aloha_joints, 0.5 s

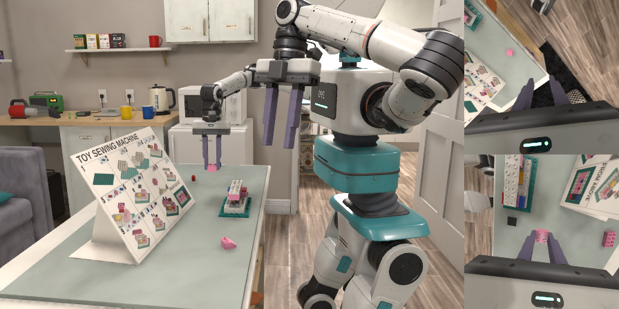R joints 106 49 -109 105 -82 81 -26, 455 -239 942, 1 -1 -100, 98 -19 1, 31. L joints 134 65 -97 121 -69 110 -81, 354 313 1141, 15 13 -98, -68 73 0, 41. Torso joints 367. Base. Camera 541 1061 1303, -12 -96 -24, -99 12 -2
[2.336, 1.136, -1.701, 2.107, -1.198, 1.915, -1.415, 0.32, 1.852, 0.859, -1.905, 1.834, -1.436, 1.409, -0.449, 0.24, 0.367, 0.000, 0.000, 0.000]

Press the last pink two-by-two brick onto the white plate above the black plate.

[2.336, 1.136, -1.701, 2.108, -1.199, 1.914, -1.415, 0.32, 1.892, 0.734, -1.872, 2.069, -1.400, 1.385, -0.060, 0.16, 0.367, 0.000, 0.000, 0.000]
